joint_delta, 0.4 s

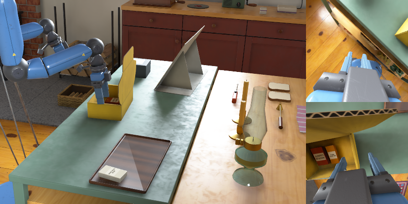R joints -6 -3 110 -4 -100 33, 440 -193 104, 12 -6 -99, -47 -88 -1, 69. L joints 8 -29 130 4 -76 -9, 351 240 118, 43 0 -90, 0 -100 0, 30. Torso joints 768. Base. Camera 106 -1846 819, 29 87 -40, 95 -31 3

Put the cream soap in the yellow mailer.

R670438558521499357500 L499500500499500501500 B500500500
